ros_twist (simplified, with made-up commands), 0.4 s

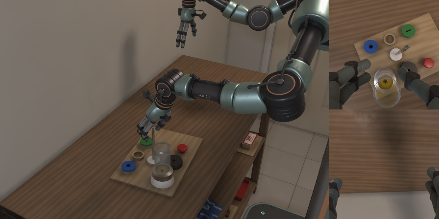R 615 -85 307, 0 0 -100, 0 100 0, 126, tips 0 -75 146, 12 74 147, -12 74 147. L 474 481 208, 37 -14 -92, -35 -94 0, 40, tips 0 29 145, 12 -28 146, -12 -28 146. Base. Camera -33 1335 928, 40 -74 -54, -88 -47 0

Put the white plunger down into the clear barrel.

right_twist: {linear: {x: 0.000, y: 0.000, z: 0.000}, angular: {x: 0.00, y: 0.00, z: 0.00}}
right_gripper: {position: 0.126}
right_thumb: {thumb_x: 0.000, thumb_y: 0.000, thumb_z: 0.000}
right_index: {index_x: 0.000, index_y: 0.000, index_z: 0.000}
right_middle: {middle_x: 0.000, middle_y: 0.000, middle_z: 0.000}
left_twist: {linear: {x: 0.049, y: -0.017, z: 0.007}, angular: {x: -0.12, y: -0.66, z: -0.09}}
left_gripper: {position: 0.024}
left_thumb: {thumb_x: 0.000, thumb_y: -0.007, thumb_z: -0.001}
left_index: {index_x: 0.000, index_y: 0.011, index_z: -0.001}
left_middle: {middle_x: 0.000, middle_y: 0.011, middle_z: -0.001}
cmd_vel: {linear: {x: 0.000, y: 0.000}, angular: {z: 0.000}}
